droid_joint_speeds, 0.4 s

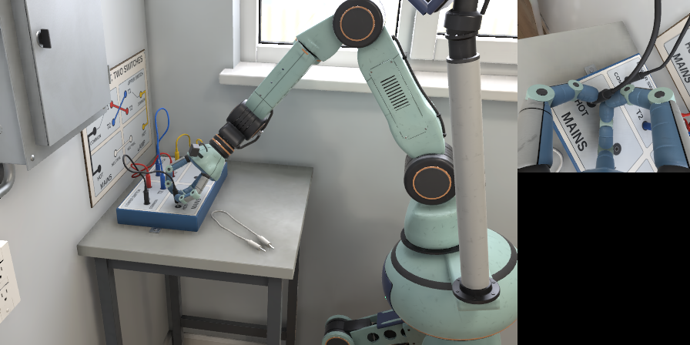R joints 5 12 117 95 32 -38, 552 76 867, 61 45 -65, 62 -78 4, 8, tips 0 -16 132, 7 7 129, -6 8 130. Torso joints 108. Base. Camera 167 1156 1465, 15 -89 -43, -99 -17 1

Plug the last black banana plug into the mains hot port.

[-0.02, 0.01, -0.05, -0.22, -0.06, 0.31, 1.00, 0.000, 0.000, 0.000, 0.000, 0.000, 0.000, 0.000, 0.000, 0.000, 0.000, 0.000, 0.000, 0.000]
